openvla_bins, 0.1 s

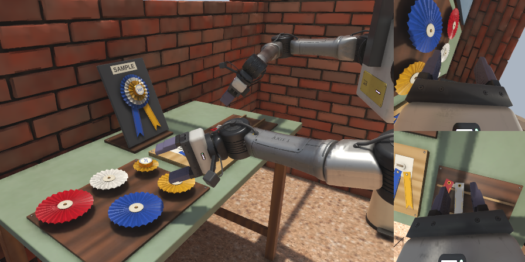R 120 -131 1208, -59 68 43, 22 -38 90, 43. L -68 75 690, -94 33 10, -35 -86 -38, 70. Base. Camera 488, -1 -92 -39

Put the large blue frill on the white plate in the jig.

128 128 128 128 128 128 117 128 138 132 128 128 128 190 128 128 128
